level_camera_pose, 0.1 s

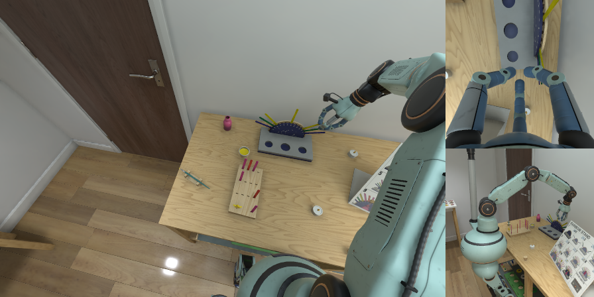R 421 568 485, -29 95 7, 69 16 70, 16, tips 0 -16 146, 14 8 147, -14 8 147. Base. Head 12 57. Camera 756, 0 84 54, 100 0 0
R605642371471595507569516570016t500500500i500500500m500500500 B500500500 E500500

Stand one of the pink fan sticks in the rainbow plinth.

R595639360482598501573513568017t500499500i501501500m500499499 E499499
